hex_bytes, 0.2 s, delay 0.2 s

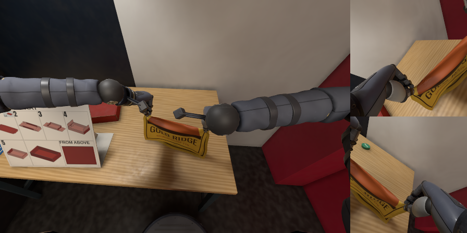R 116 428 317, 2 100 6, 21 -6 98, 0, tips 13 39 125, 18 52 126, 2 48 126, -12 47 122, -27 49 109. L -118 450 416, 3 100 5, -51 6 -86, 0, tips 15 -38 124, 20 -50 125, 3 -45 125, -13 -47 122, -28 -49 109. Base. Head 0 49. Camera 1440, 0 75 66, 100 0 0

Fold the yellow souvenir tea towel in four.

800800800800800800FFF800800800800800800800800800800800800800800800800800800800800800FFF800800800800800800800800800800800800800800800800800800800800
